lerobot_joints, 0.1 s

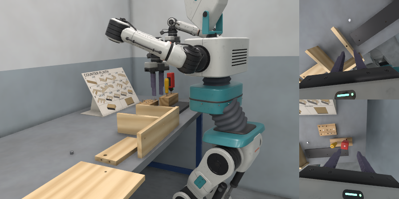R joints 115 39 -94 58 -80 111 -162, 549 -340 315, 0 -1 -100, 4 -100 1, 66. L joints 120 36 -105 127 -69 78 -107, 320 115 173, 0 0 -100, -23 -97 0, 36. Torso joints 315. Base. Camera -501 1101 420, 65 -73 -21, -75 -66 -3
{"right_j1.pos": 115.0, "right_j2.pos": 38.8, "right_j3.pos": -93.6, "right_j4.pos": 58.2, "right_j5.pos": -79.8, "right_j6.pos": 110.6, "right_j7.pos": -161.6, "right_grip.pos": 51, "left_j1.pos": 119.6, "left_j2.pos": 36.1, "left_j3.pos": -105.2, "left_j4.pos": 127.3, "left_j5.pos": -69.0, "left_j6.pos": 78.4, "left_j7.pos": -107.2, "left_grip.pos": 28, "t1.pos": 314.7, "forward.pos": 0.0, "left.pos": 0.0, "turn_left.pos": 0.0}

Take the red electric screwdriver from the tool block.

{"right_j1.pos": 114.3, "right_j2.pos": 39.2, "right_j3.pos": -93.6, "right_j4.pos": 59.6, "right_j5.pos": -79.8, "right_j6.pos": 109.8, "right_j7.pos": -160.7, "right_grip.pos": 51, "left_j1.pos": 119.6, "left_j2.pos": 36.1, "left_j3.pos": -105.2, "left_j4.pos": 127.2, "left_j5.pos": -69.0, "left_j6.pos": 78.4, "left_j7.pos": -107.2, "left_grip.pos": 28, "t1.pos": 314.6, "forward.pos": 0.0, "left.pos": 0.0, "turn_left.pos": 0.0}
